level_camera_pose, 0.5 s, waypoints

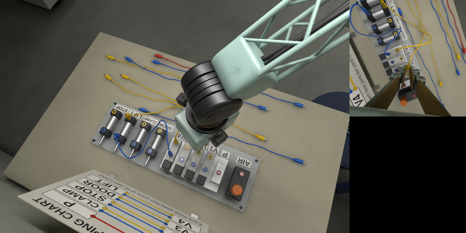R 29 701 196, -2 100 3, 81 0 59, 12. Camera 839, -7 92 37, 100 8 0
R507675299498600503581500559012

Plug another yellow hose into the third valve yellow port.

R501676297473592530576501566000
